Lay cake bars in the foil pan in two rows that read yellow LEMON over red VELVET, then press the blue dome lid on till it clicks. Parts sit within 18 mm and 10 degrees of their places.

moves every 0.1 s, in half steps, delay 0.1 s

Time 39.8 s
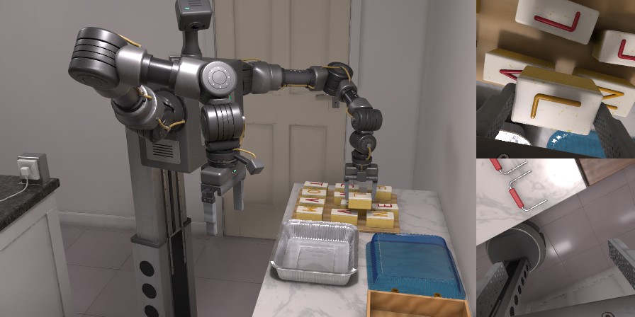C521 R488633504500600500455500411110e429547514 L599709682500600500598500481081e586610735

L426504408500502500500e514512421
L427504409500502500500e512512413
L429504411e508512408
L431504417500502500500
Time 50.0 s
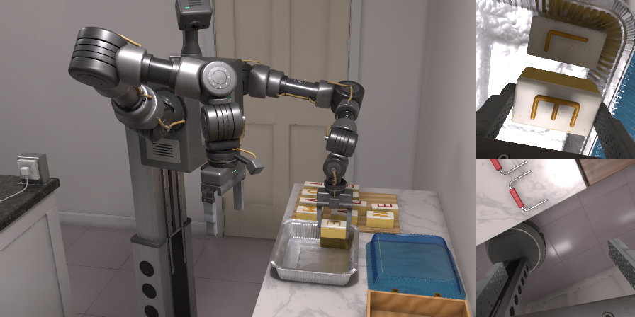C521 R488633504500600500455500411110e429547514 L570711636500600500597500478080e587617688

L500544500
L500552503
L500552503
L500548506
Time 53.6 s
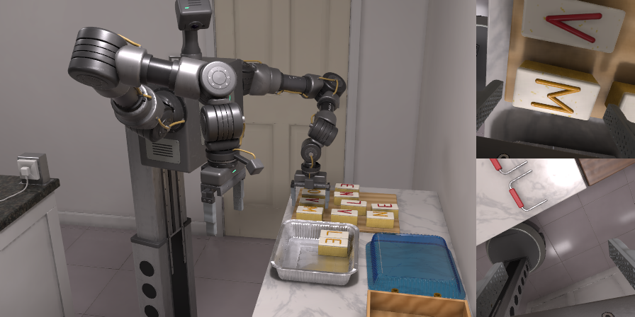C521 R488633504500600500455500411110e429547514 L558719694500600500597500475109e581622743

L499530499
L500520500e499508496
L500510500
hold
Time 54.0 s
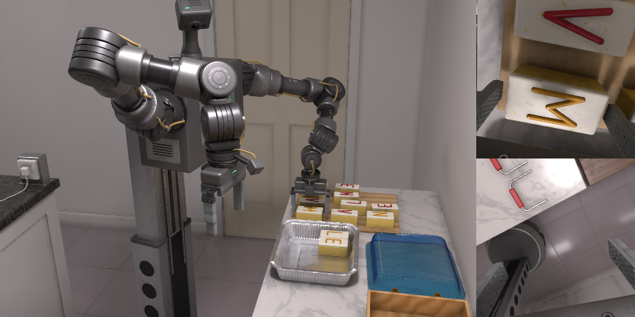C521 R488633504500600500455500411110e429547514 L558726693500600500597500475109e580626743

hold
L499498501500500500470
hold
L500500500
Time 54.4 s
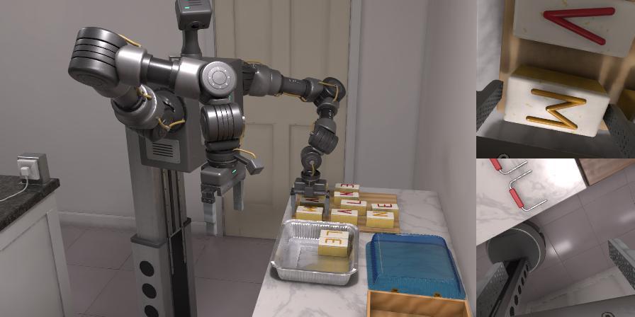C521 R488633504500600500455500411110e429547514 L558726693500600500597500475109e580626742

hold
hold
hold
hold
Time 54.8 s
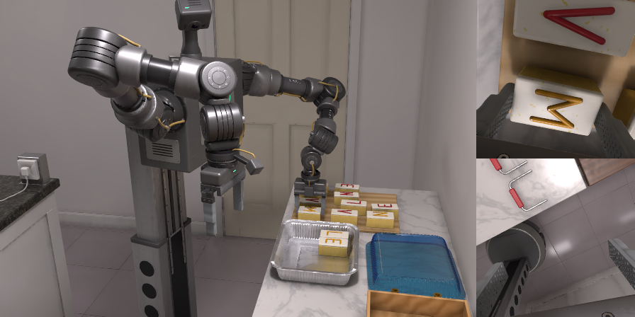C521 R488633504500600500455500411110e429547514 L558726693500600500597500475081e580626742

hold
L501500501
L501492501
L500478500
L500450500
L500430494
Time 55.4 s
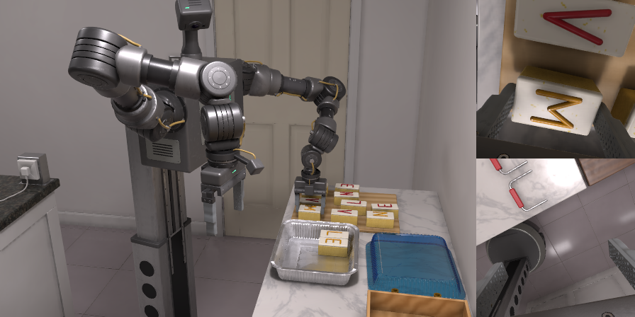C521 R488633504500600500455500411110e429547514 L558724693500600500597500475080e581625743

L504424469
L507436439
L512462413500498500500e534474401
L514486394e530486385
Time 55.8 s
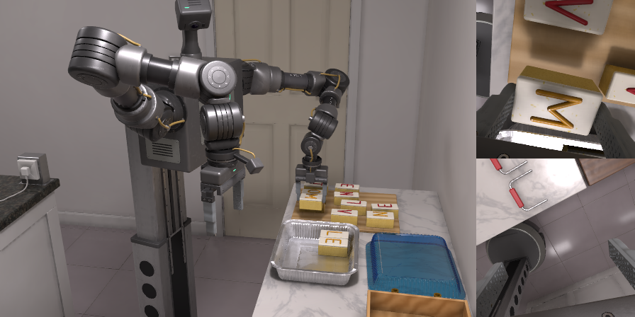C521 R488633504500600500455500411110e429547514 L559710688500600500597500475080e585617737

L514500389e520496381
L513504390e515484380
L513506393500498500500e506486383
L514504392e500494397
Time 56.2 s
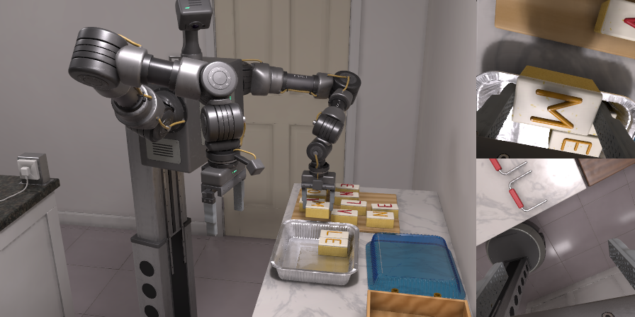C521 R488634504500600500455500411110e429547514 L562709665500600500597500476080e590614712

L513504390e491502399
L514504392
L516504393500498500500
L514504397
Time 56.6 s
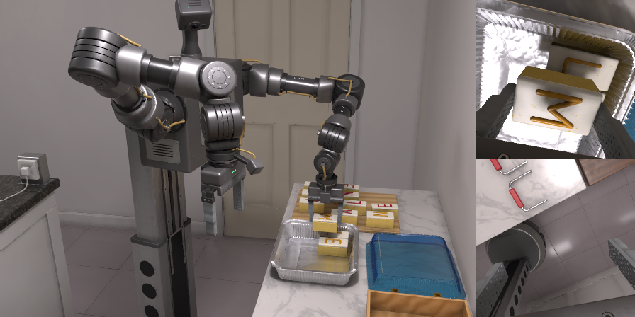C521 R488633504500600500455500411110e429547514 L565710642500600500597500477080e588613691

L509502421
L505500446
L504500472
hold
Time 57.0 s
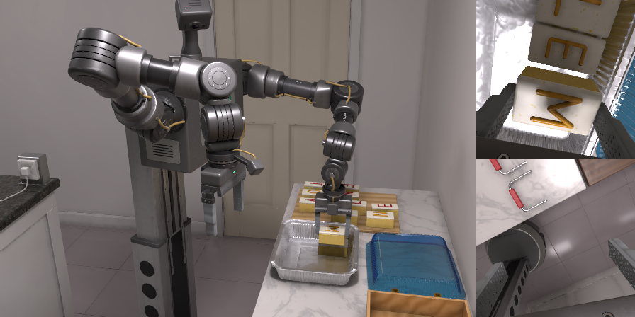C521 R488634503500600500455500411110e429547514 L567711625500600501597501478080e584615676

hold
hold
hold
hold
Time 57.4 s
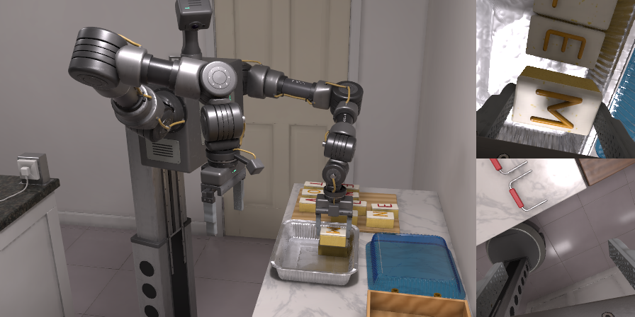C521 R488633504500600500455500411110e429547514 L568711624500600500597500478080e584615675

L499512501
L499528501
L500544500
L501552499
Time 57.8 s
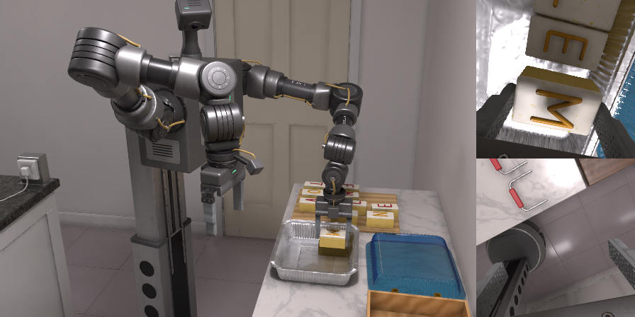C521 R488633504500600500455500411110e429547514 L567714624500600501597500478080e583617675

L500554503
L500546503e492528497
L501534504e494520500
L500524506e497512503
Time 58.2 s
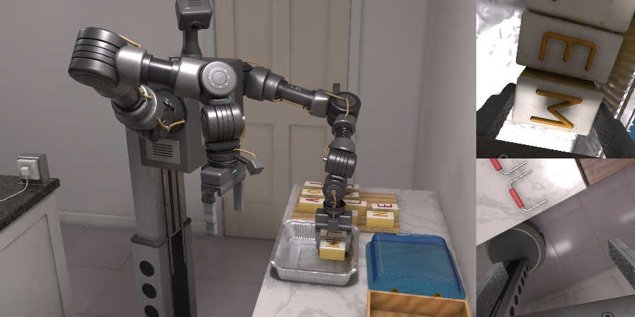C521 R488633504500600500455500411110e429547514 L568724624500600501597500478080e581624674

L500514506
L501506501499500499516
hold
hold
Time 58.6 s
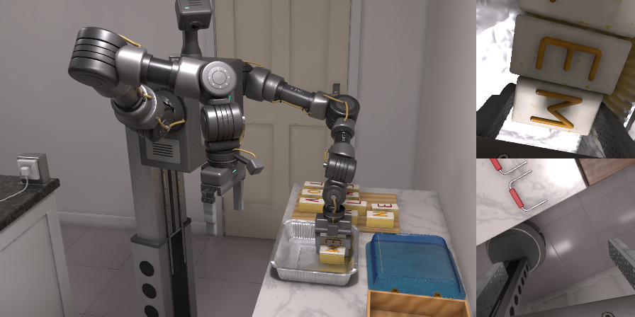C521 R488633504500600500455500411110e429547514 L568728625500600500597500478080e581626674

hold
hold
L500490500
L500474500
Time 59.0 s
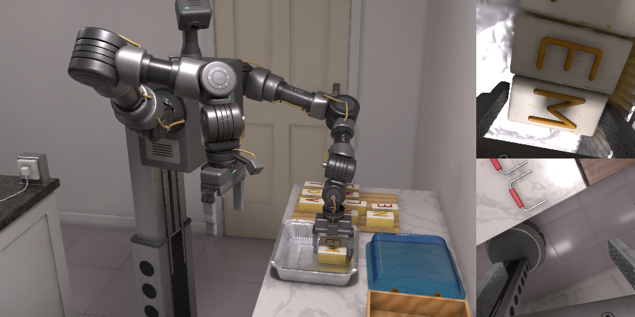C521 R488633504500600500455500411110e429547514 L568728625500600500597500478096e581626674

L500452500
L501440507500500500514
L499442537
L499452569501498501500
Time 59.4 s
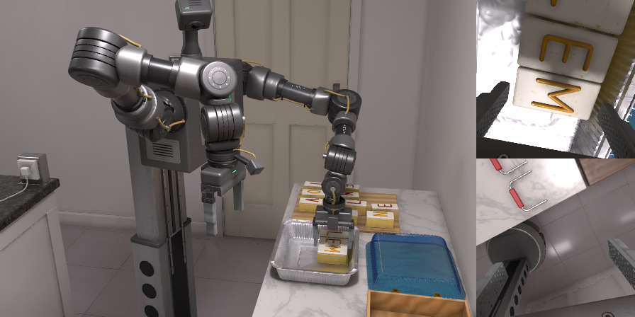C521 R488633504500600500455500411110e429547514 L568719625501600500597499478102e583621676

L500474598e526476582
L500492609e523486596
L501504613e517494601
L500506612
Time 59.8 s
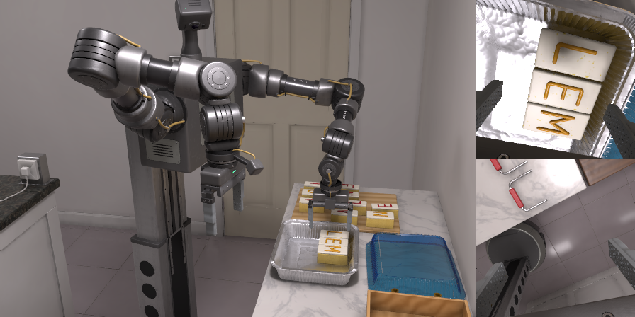C521 R488633504500600500455500411110e429547514 L567713643500600500598500479110e588615692

L500506612500498500500
L498504610
L498504610
L498506613
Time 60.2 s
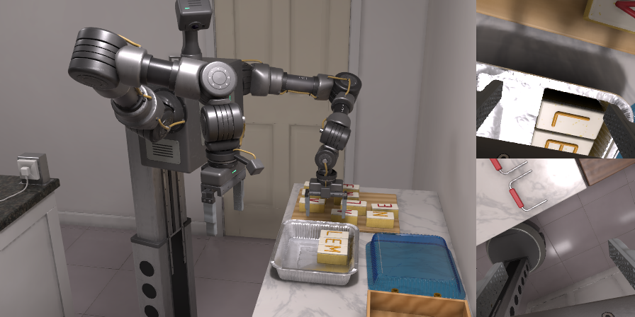C521 R488633504500600500455500411110e429547514 L568714666500600499598500479110e589616715

L498506613501498501500e476492615
L500506612e468486616
L500504612
L498504610500498500500
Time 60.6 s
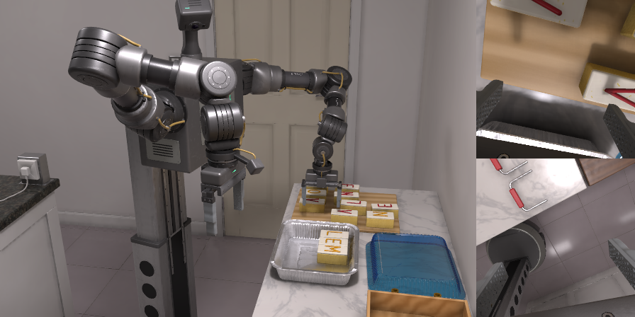C521 R488633504500600500455500411110e429547514 L567715690500600500598500480110e584614740

L498504610
L500506612
L500506609
L500504603
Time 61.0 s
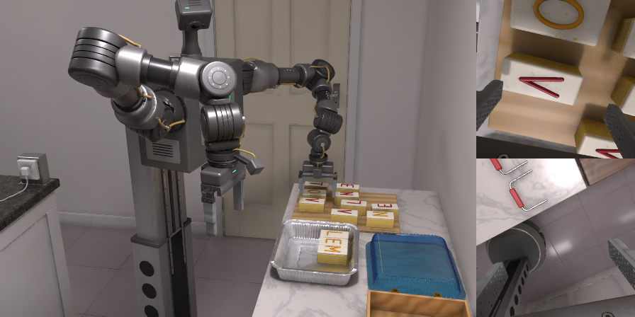C521 R488633504500600500455500411110e429547514 L567716713500600500598500481110e571612764

L500502582500498500500
L501502557
L500502530
hold
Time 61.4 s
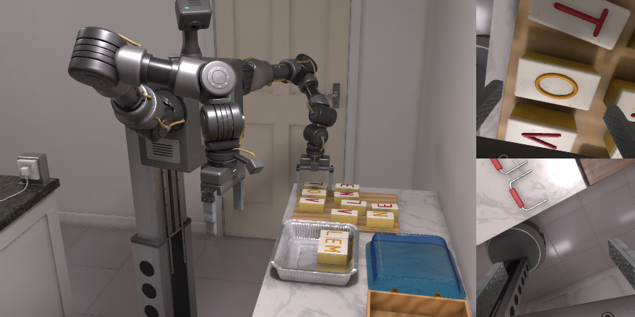C521 R488633504500600500455500411110e429547514 L567717731500600500598500482110e558609779

hold
hold
L500510500
L500524500
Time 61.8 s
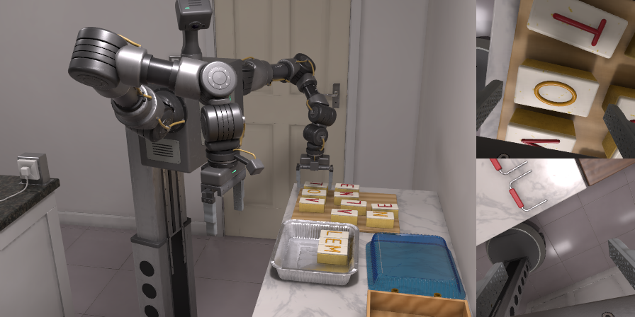C521 R488633504500600500455500411110e429547514 L567717732500600500598500482110e557609780

L500534500
L501536499
L501530499
L500520500e513502488
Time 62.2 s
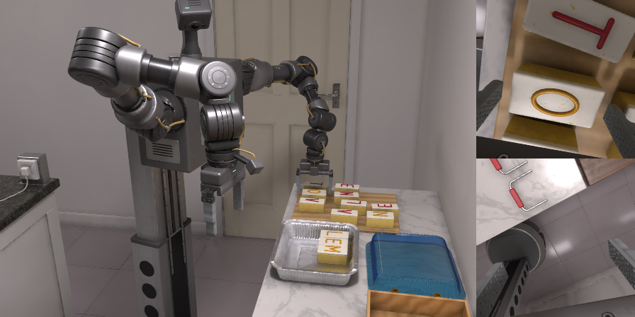C521 R488633504500600500455500411110e429547514 L567723732500600500598500482110e559612777

L500508500e507502490
L500502500e501500499
hold
L500500500500500500470
